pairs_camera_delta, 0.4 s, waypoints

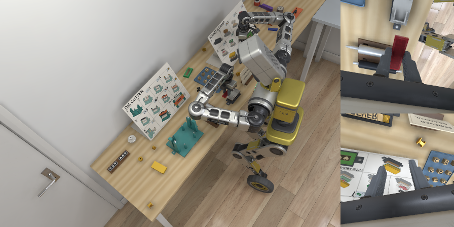R 474 -452 1828, 19 53 83, -27 84 -48, 44. L 346 -128 1721, 18 54 82, 75 47 -47, 22. Base. Camera 1576, -18 -53 -83

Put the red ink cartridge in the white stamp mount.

R: rotation rx=-0.1 ry=+0.0 rz=+0.0 | L: position x=+50 y=-23 z=+71 rotation rx=+0.5 ry=-0.5 rz=-0.4 grip=-5 | base forward=+0 left=+0 turn_left=+0.0
